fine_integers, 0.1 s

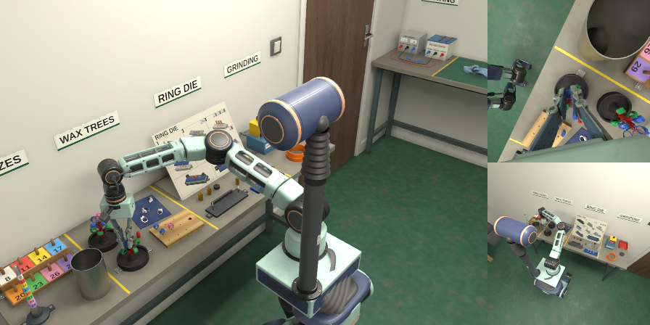R 491 386 115, -4 3 -100, 70 72 0, 11. Base. Camera -562 857 1135, 59 -59 -55, -72 -69 -3
49111,38567,11467,-11638,-28678,-257,1076,0,0,0

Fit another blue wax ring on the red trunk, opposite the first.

49105,38575,11486,-11630,-28668,-280,2285,7,-22,0
